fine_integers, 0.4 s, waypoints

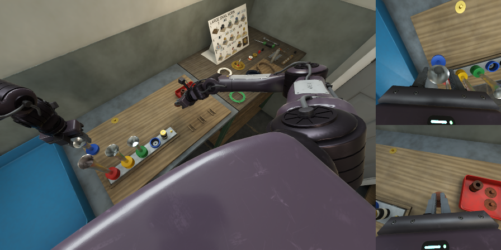R 572 -275 116, 57 30 -77, 46 -89 0, 9. L 546 205 209, 0 0 -100, -25 -97 0, 51. Camera 113 -38 751, 41 -28 -87, -55 -83 0
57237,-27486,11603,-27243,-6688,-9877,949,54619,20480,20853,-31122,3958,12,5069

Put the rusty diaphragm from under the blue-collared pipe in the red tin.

62689,-39258,9585,-26156,-8765,-9530,34,54603,20450,20891,-31118,3956,19,4091
